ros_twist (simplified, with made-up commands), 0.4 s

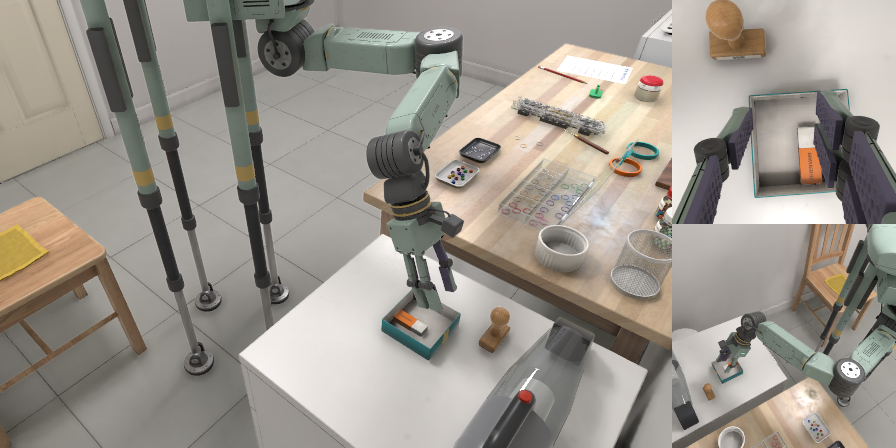R 462 -606 95, 29 -36 -89, -76 -65 1, 46. Camera 250 -1193 738, 5 77 -64, 100 -8 -1

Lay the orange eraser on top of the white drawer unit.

twist: {linear: {x: -0.090, y: 0.016, z: -0.022}, angular: {x: 0.09, y: 0.06, z: 0.15}}
gripper: {position: 0.038}
